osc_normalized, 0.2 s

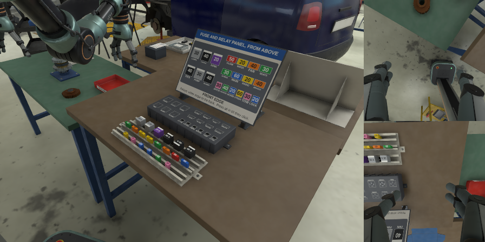R 589 -139 1080, 0 1 -100, 41 91 1, 91, tips 0 -57 146, 12 51 147, -12 51 147. L 514 361 1083, 0 0 -100, 0 -100 0, 126, tips 0 75 145, 12 -74 147, -12 -74 147. Base. Camera -226 -625 1442, 78 23 -59, 29 -96 1

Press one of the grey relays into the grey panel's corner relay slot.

[-0.055, -0.066, -0.084, -0.002, 0.002, -0.225, -0.17, 0.000, 0.035, 0.001, 0.000, -0.043, 0.001, 0.000, -0.043, 0.001, 0.000, 0.000, 0.000, 0.000, 0.000, 0.000, -1.00, 0.000, 0.000, 0.000, 0.000, 0.000, 0.000, 0.000, 0.000, 0.000, 0.000, 0.000, 0.000]
